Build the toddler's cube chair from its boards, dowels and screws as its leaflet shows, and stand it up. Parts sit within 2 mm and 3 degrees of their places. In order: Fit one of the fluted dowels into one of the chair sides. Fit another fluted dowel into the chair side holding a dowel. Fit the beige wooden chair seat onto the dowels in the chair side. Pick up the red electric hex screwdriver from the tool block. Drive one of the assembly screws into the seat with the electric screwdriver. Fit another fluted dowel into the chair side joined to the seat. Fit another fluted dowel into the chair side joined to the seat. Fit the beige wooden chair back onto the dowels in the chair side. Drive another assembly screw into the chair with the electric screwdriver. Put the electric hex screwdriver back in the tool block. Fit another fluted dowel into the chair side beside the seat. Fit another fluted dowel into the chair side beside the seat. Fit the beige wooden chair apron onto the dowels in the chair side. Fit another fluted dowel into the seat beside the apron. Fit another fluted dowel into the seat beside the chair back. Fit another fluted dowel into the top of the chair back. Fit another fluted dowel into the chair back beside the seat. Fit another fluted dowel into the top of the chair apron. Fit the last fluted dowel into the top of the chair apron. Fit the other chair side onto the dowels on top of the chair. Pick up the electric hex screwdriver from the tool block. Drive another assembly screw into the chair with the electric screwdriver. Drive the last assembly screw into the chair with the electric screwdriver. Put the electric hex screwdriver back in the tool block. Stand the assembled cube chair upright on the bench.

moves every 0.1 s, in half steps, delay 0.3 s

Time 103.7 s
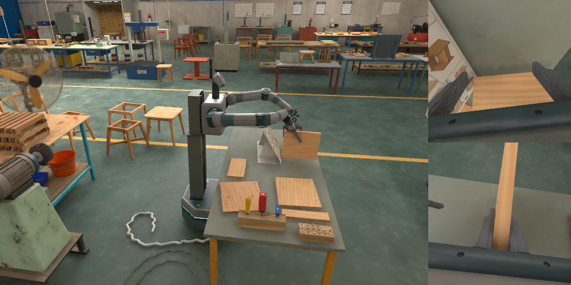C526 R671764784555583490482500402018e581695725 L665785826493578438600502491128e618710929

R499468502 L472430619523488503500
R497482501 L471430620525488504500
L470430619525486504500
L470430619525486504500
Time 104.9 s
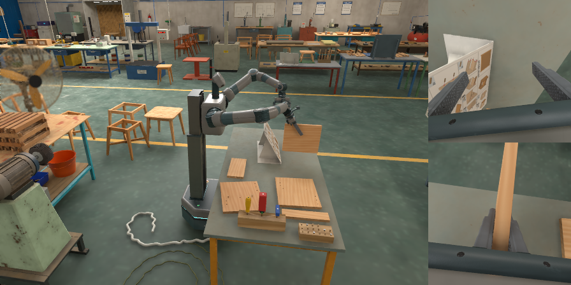C526 R671751784556582489482499402018e579687726 L652751886501596471598505518128e592673964

L470428619525486504500e459494535
L470428619523486503500e463500533
L472432611523488503500
L474438597521490504500
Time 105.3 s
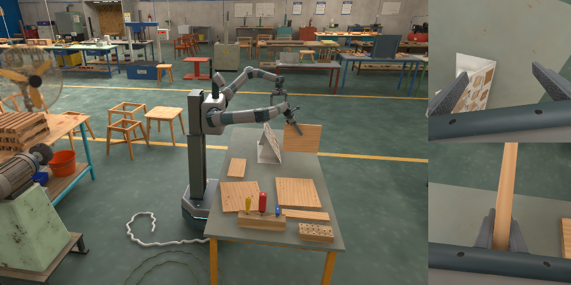C526 R671751784556582490482500402018e579687725 L647739907501599484596503527128e582669972

L478452572517492502500
L484468548511494501500
L492482525
R496494498
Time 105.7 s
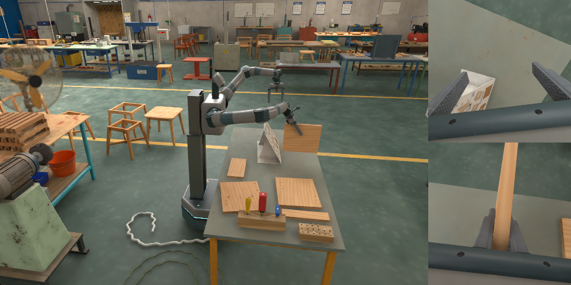C526 R671750784556582490482500402018e579687726 L643728925500600496594501534128e575669978

L497496501502500501500
hold
L496496498
hold
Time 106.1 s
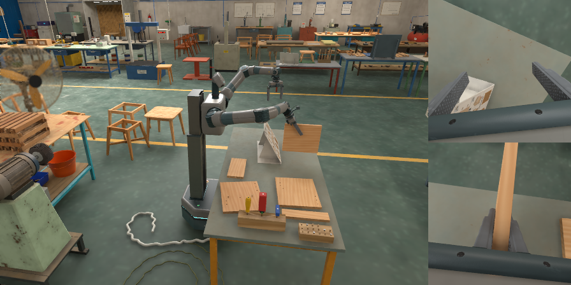C526 R671751784556582490482500402018e579687726 L642725930500600499593500536128e573668979

hold
hold
R496492498 L495496497
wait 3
R496492498 L493502492495502497460
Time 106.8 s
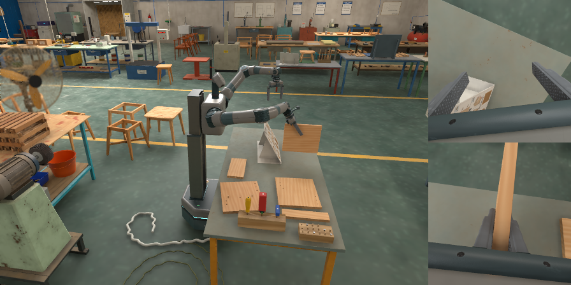C526 R671751784556582490482500402018e579687725 L642725930500600500593500536128e573668979

L490508484489506494460
L482520470477514488460
L473532457464520482460
L463542440451528477468
L457548430442532472500
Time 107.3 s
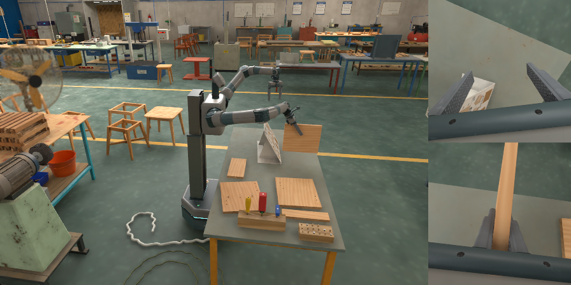C526 R671751784556582490482500402018e579687725 L642726928501600497594500534091e572669980

L454550424437536470500
L451550421433536468500
L449548420433538468500
L447548420432538469500
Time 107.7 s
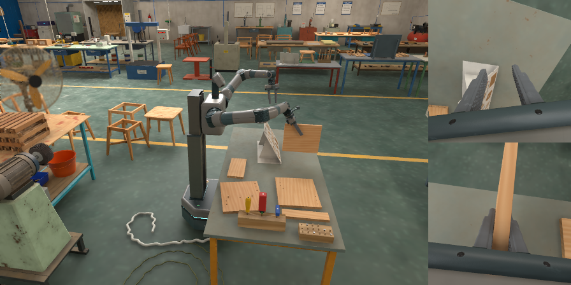C526 R671750784556582490482500402018e579687725 L637733920511596473598495521050e565682992

L446544422432538469500
L444544426434536470500
L448538435439534470500
L452534441444530473500
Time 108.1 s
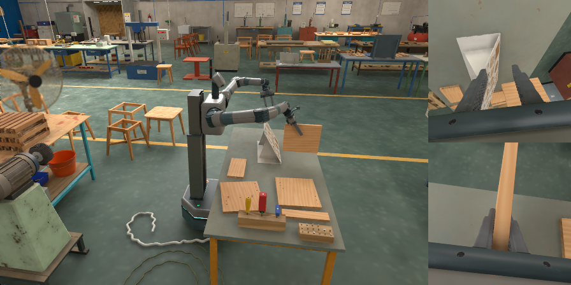C526 R671750784556582490482500402018e579687725 L629742906516575436598482503050e553703999

L457532448448526475500
L458532451451526477500
L461528457457522478500e536510487
L470520466466518483500e539504486
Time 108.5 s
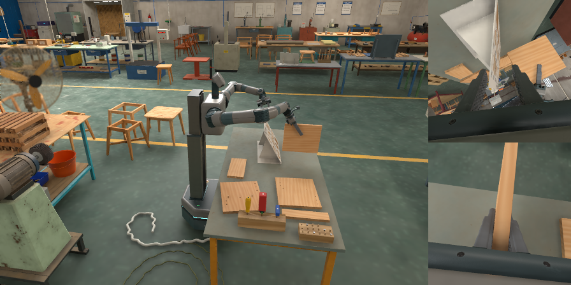C526 R671750784556582490482500402018e579687725 L620749895510545411593465492050e546714999

L480510478477510488500e532504490
L488504489e520504492
Le512502495
hold
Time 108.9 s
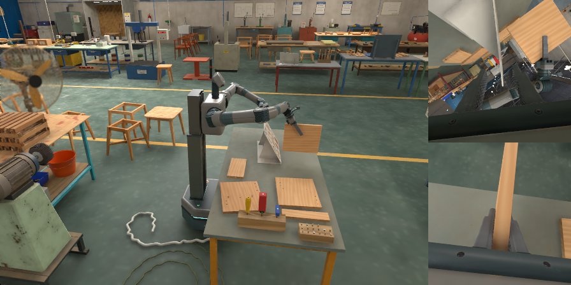C526 R671750784556582490482500402018e579687725 L614754887501520402587452491050e550716999

hold
hold
L498498487
L498500474
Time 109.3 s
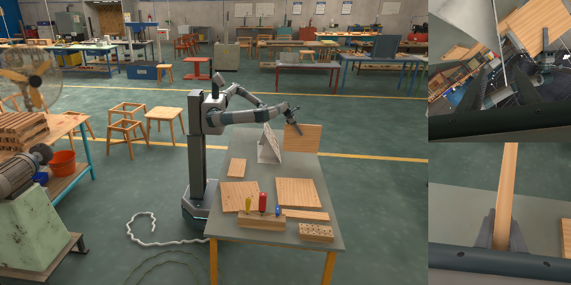C526 R671750784556582490482500402018e579687725 L613755886499515401586449492050e551717999

L499502454
L500504439
L501504428501502498500
L502504427
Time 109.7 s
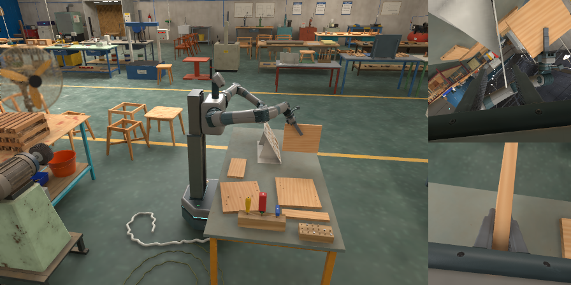C526 R671750784556582490482500402018e579687725 L613755884499515401586449492050e553717999

L499504436
L498504452
Re500500500 Le528494485
L498498487
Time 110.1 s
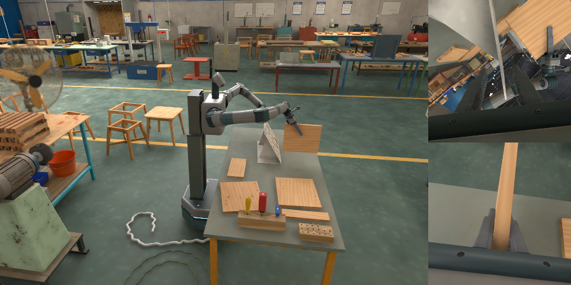C526 R671751784556582490482500402018e579687725 L613756872498515401585449491050e562716999

hold
hold
hold
L496498500500500500497
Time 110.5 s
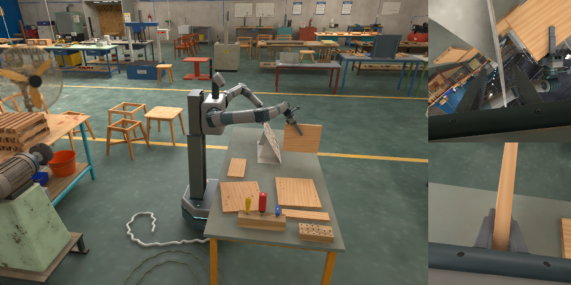C526 R671750784556582490482500402018e579687725 L613757867498515401585449491050e567715998

hold
hold
L496496498500500500497
hold
L498496499500500500497
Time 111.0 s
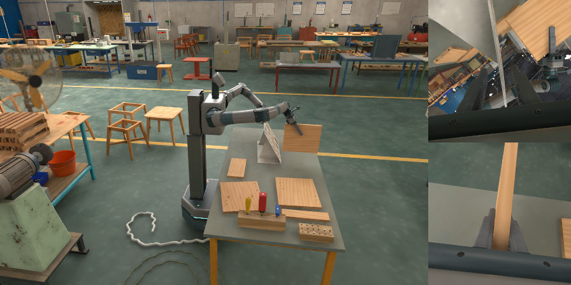C526 R671750784556582490482500402018e579687725 L613757867498515401585449491047e567715997

hold
L498498499500500500497
hold
L496498498500500500497
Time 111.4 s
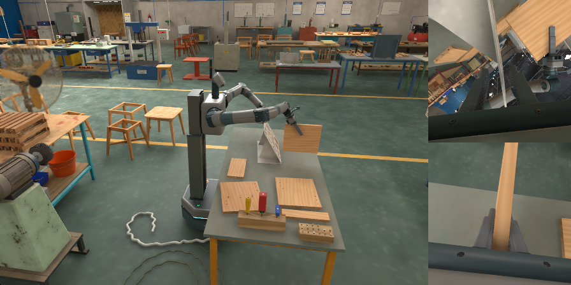C526 R671750784556582490482500402018e579687725 L613757867498515401585449491041e567715997

hold
L496498498500500500497
hold
L496498498501500498497
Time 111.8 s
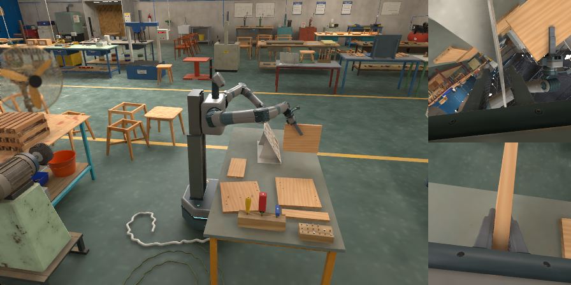C526 R671751784556582490482500402018e579687725 L614757867498515401586449491035e567715997

hold
L496496500500500500497
hold
L498498499500500500497
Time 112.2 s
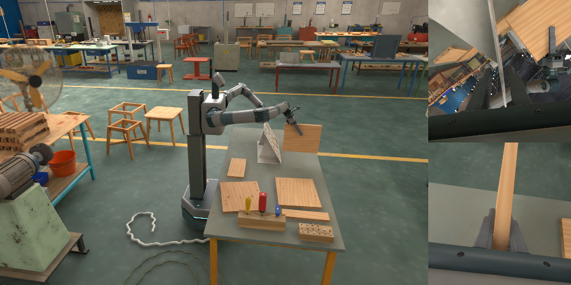C526 R671750784556582490482500402018e579687725 L613757867498515401585449491029e567715997

L498498499
L496498498500500500497
hold
L496498498500500500497
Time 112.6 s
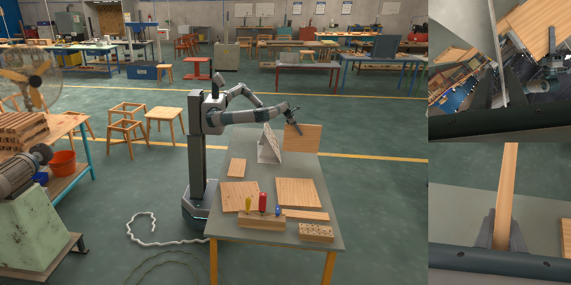C526 R671750784556582490482500402018e579687725 L613757867498515401586449491023e567715998

hold
L498498499501500498497
hold
L496496498500500500497
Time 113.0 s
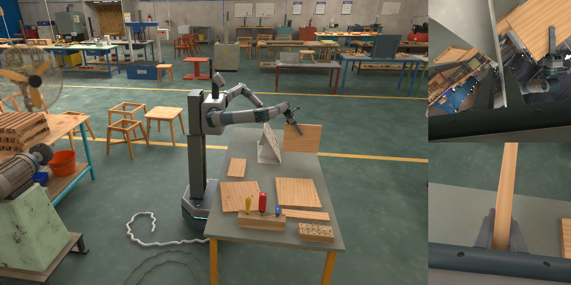C526 R671750784556582490482500402018e579687725 L613757867498515401586449491017e567715997

hold
L496496498500500500497
hold
L496498500500500500497
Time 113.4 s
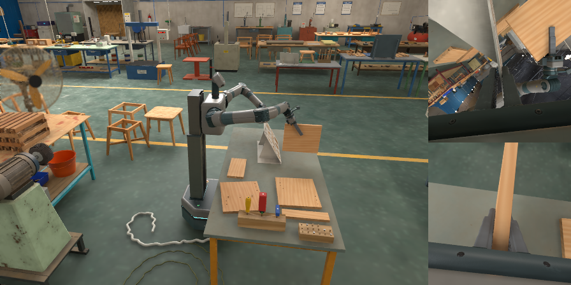C526 R671750784556582490482500402018e579687725 L613757867498515401585449491011e567715997

hold
hold
hold
hold
